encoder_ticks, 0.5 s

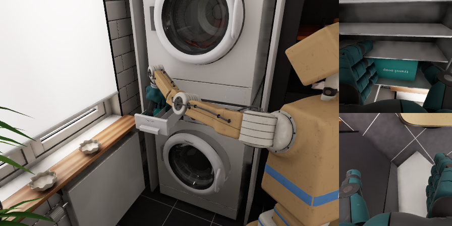R joints 2 5 116 5 -110 -87, 373 -258 494, 0 0 -100, 0 100 0, 156, tips 0 -96 181, 43 93 184, 14 93 184, -14 93 184, -43 93 184. L joints 80 32 30 22 -96 -51, 790 384 801, 18 2 -98, -70 71 -12, 93, tips 0 61 180, 43 -58 183, 14 -58 183, -14 -58 183, -43 -58 183. Torso joints 293. Camera -418 663 1424, 85 -25 -46, -31 -95 -5
2069,2100,3365,2101,800,1053,156,0,-96,181,43,93,184,14,93,184,-14,93,184,-43,93,184,2959,2412,2395,2298,961,1468,93,0,61,180,43,-58,183,14,-58,183,-14,-58,183,-43,-58,183,293

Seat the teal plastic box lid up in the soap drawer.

2069,2100,3364,2101,800,1053,156,0,-96,181,43,93,184,14,93,184,-14,93,184,-43,93,184,2950,2406,2386,2297,982,1467,78,0,42,179,43,-50,183,14,-50,183,-14,-50,183,-43,-50,183,293
